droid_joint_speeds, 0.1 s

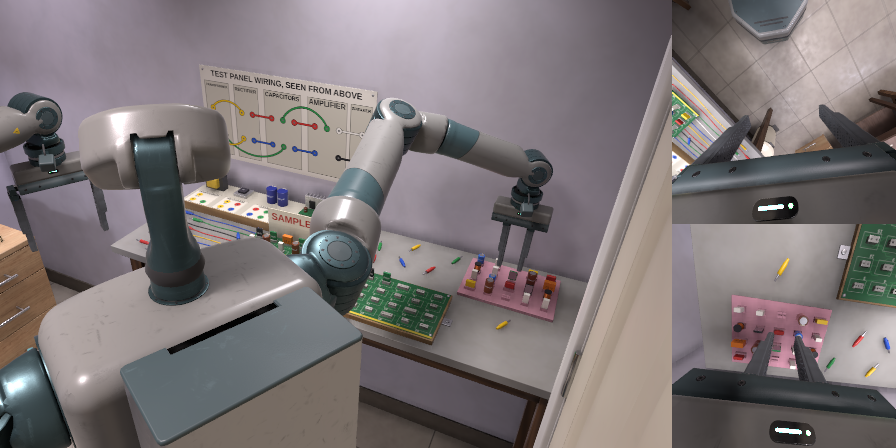R joints 111 49 94 84 73 72 114, 133 -852 97, 0 1 -100, 89 45 0, 38. L joints 104 17 -87 86 -77 97 -110, 623 28 254, 0 0 -100, 0 100 0, 128. Torso joints 647. Base. Camera -440 150 837, 68 -53 -51, -61 -80 2

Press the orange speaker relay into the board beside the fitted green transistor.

[-0.03, 0.53, -0.05, -0.77, -0.05, 0.14, 0.22, 0.71, 0.00, 0.00, 0.00, 0.00, 0.00, 0.00, 0.00, 0.00, 0.000, 0.000, 0.000, 0.00]
